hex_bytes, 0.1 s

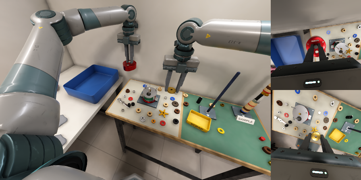R 182 347 385, 0 100 -1, 98 0 -18, 42. L -38 327 646, 0 100 0, 93 0 -37, 19. Base. Camera 1319, 0 68 74, 100 0 0

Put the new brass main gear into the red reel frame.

8786EE7F37FC7FE86ABF8800800800800800800FFF800800800
